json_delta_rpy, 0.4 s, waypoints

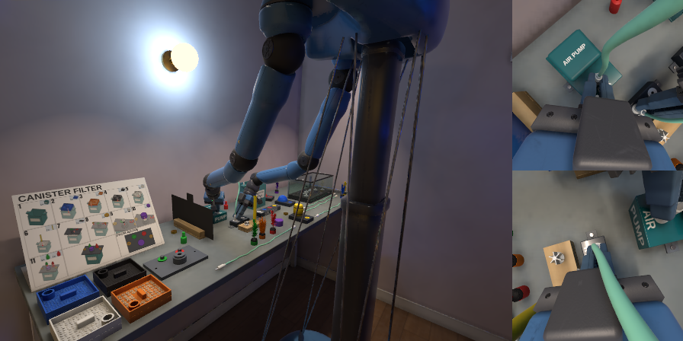R 507 -67 843, 8 60 -80, 100 -10 2, 11. L 617 -26 869, 38 -47 -79, -79 -61 -2, 11. Base. Camera -331 806 1294, 63 -76 -17, -77 -64 3

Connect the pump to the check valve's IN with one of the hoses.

{"right": {"position": {"x": -2.8, "y": 0.9, "z": -18.3}, "rotation": {"roll": -1.8, "pitch": 1.4, "yaw": 0.1}, "grip": 0.00}, "left": {"position": {"x": -4.1, "y": 1.3, "z": -20.4}, "rotation": {"roll": 0.8, "pitch": 3.4, "yaw": 0.0}, "grip": 0.00}, "base": {"forward": 0.0, "left": 0.1, "turn_left": 0.0}}
